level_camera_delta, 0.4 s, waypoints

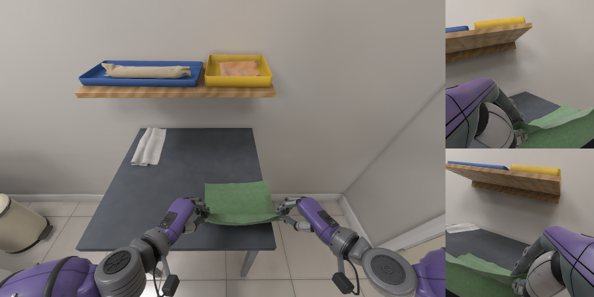R 164 470 211, -50 80 33, -15 -46 88, 0, tips 15 45 122, 22 56 125, 5 54 124, -12 51 122. L -51 469 208, 49 80 34, -14 46 -88, 0, tips 15 -46 122, 20 -56 125, 4 -53 124, -12 -51 122. Base. Head 0 45. Camera 560, 0 70 71, 100 0 0

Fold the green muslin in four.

R500492529478504502500t503515493i499488495m500496498r500500500 L500492527477496498500t502486494i500511495m500504498 B500500500
